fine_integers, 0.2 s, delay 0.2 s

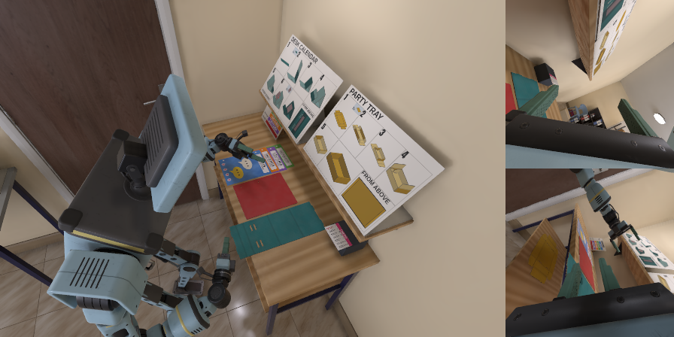R 322 48 66, -2 100 -2, 5 3 100, 34. L 417 383 243, 81 -56 20, -44 -34 83, 110. Base. Camera 473 -458 1106, -6 66 -75, 100 9 0
32154,4806,6550,-309,-22099,-21565,3352,41672,38280,24276,14642,2994,12620,11000,0,0,0

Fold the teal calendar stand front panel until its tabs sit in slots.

32161,4784,6563,-301,-22097,-21568,3352,46835,29231,23773,15949,-1152,11684,11000,-3,-2,-1
